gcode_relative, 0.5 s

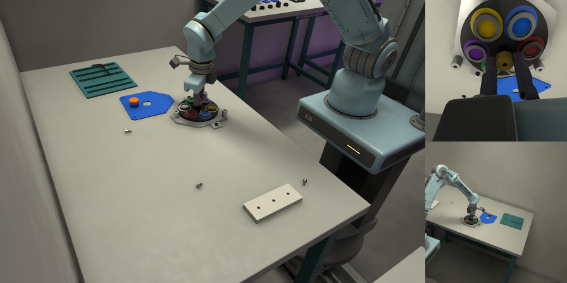R 501 -206 51, 0 0 -100, 77 64 0, 22. Base. Camera 924 502 543, -44 -65 -62, -85 52 6

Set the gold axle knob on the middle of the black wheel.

G91 G1 X-0.1 Y-0.4 Z0.0 A0.2 B-0.2 C-0.2 S36.9
